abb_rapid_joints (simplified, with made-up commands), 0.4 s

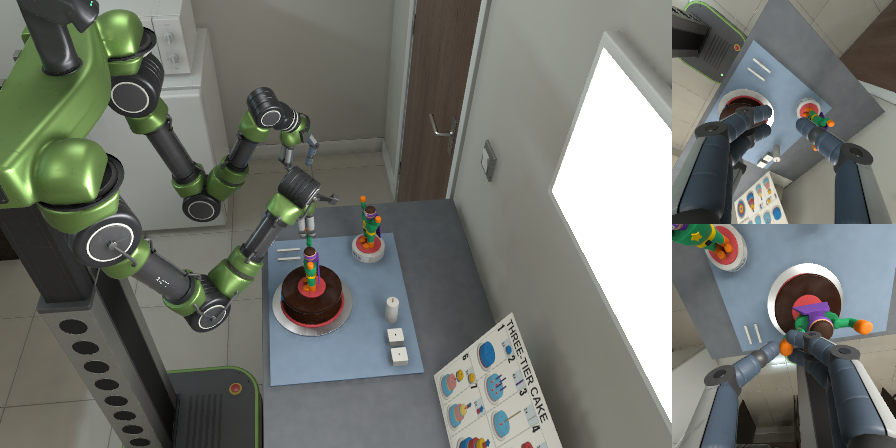R joints -32 16 116 32 -99 141, 455 86 269, 4 5 -100, -9 -99 -6, 6, tips 0 -13 145, 12 11 146, -12 11 147. L joints -1 8 143 -23 -110 -160, 450 255 341, 9 0 -100, 83 56 8, 26, tips 0 22 146, 12 -21 147, -12 -21 147. Torso joints 779. Base. Camera 435 -959 1370, 6 69 -72, 100 -9 0
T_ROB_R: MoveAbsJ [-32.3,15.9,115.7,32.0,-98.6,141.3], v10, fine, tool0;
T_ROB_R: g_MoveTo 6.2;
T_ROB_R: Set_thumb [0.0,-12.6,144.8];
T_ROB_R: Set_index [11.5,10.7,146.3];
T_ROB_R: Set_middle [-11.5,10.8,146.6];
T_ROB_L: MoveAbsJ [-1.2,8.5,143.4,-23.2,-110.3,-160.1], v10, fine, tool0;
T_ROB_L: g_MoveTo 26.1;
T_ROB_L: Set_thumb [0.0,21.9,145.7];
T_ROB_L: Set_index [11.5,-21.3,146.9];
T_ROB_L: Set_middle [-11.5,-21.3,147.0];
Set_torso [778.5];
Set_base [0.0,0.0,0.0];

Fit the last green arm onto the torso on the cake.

T_ROB_R: MoveAbsJ [-32.2,16.1,115.4,32.0,-99.5,140.4], v10, fine, tool0;
T_ROB_R: g_MoveTo 0.0;
T_ROB_R: Set_thumb [0.0,-10.5,143.8];
T_ROB_R: Set_index [11.5,8.8,145.5];
T_ROB_R: Set_middle [-11.5,7.7,145.6];
T_ROB_L: g_MoveTo 25.7;
T_ROB_L: Set_thumb [0.0,21.6,145.7];
T_ROB_L: Set_index [11.5,-21.4,146.9];
T_ROB_L: Set_middle [-11.5,-21.4,147.0];
Set_base [0.2,0.1,0.0];
